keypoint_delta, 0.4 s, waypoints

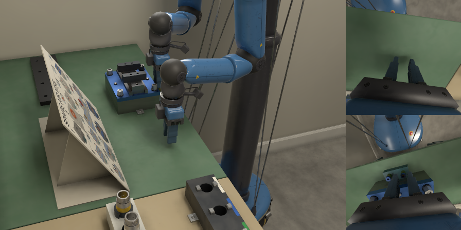R -18 791 1321, 0 100 0, 28 0 -96, 25. L 24 815 1045, 0 100 0, 29 0 -96, 29. Base. Camera 1711, 2 58 82, 100 -4 0

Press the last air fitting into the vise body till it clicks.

R500500500507501476493501523 L500500500 B500500500
